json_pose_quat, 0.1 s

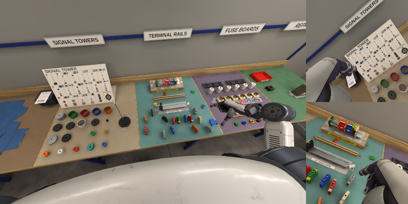R 342 -408 197, 0 34 -94, 100 1 0, 72, tips 15 -12 123, 15 105 124, 6 44 77, -10 40 69, -21 38 63. L 378 506 522, 0 0 -100, -100 0 0, 96, tips 15 12 123, 21 -106 124, 4 -106 125, -13 -107 122, -28 -104 102. Base. Head -9 54. Camera 122 -11 703, 58 -9 -81, -15 -99 0
{"right": {"position": [0.342, -0.408, 0.197], "rotation": [0.124, -0.694, -0.699, -0.121], "gripper": 0.072, "thumb": [0.015, -0.012, 0.123], "index": [0.015, 0.105, 0.124], "middle": [0.006, 0.044, 0.077], "ring": [-0.010, 0.040, 0.069], "little": [-0.021, 0.038, 0.063]}, "left": {"position": [0.378, 0.506, 0.522], "rotation": [0.000, -0.707, 0.707, 0.000], "gripper": 0.096, "thumb": [0.015, 0.012, 0.123], "index": [0.021, -0.106, 0.124], "middle": [0.004, -0.106, 0.125], "ring": [-0.013, -0.107, 0.122], "little": [-0.028, -0.104, 0.102]}, "base": [0.000, 0.000, 0.000], "head": [-0.149, 0.950]}

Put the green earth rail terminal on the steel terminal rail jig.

{"right": {"position": [0.344, -0.405, 0.199], "rotation": [0.121, -0.694, -0.699, -0.118], "gripper": 0.062, "thumb": [0.015, -0.002, 0.124], "index": [0.015, 0.095, 0.125], "middle": [0.006, 0.043, 0.075], "ring": [-0.010, 0.040, 0.066], "little": [-0.021, 0.039, 0.059]}, "head": [-0.146, 0.950]}
